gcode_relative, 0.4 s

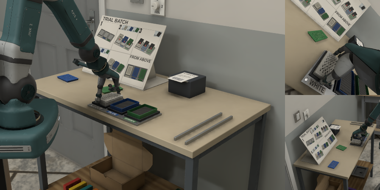R 312 341 35, -5 5 -100, 70 72 0, 65, tips 15 -8 124, 15 100 125, 6 43 71. Base. Camera 404 -1102 581, 3 94 -35, 100 -3 0

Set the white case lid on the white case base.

G91 G1 X0.0 Y0.0 Z0.0 A0.0 B0.0 C0.0 S71.6
M100 (thumb) 0.4 -9.0 -2.4
M100 (index) 0.1 10.0 -2.7
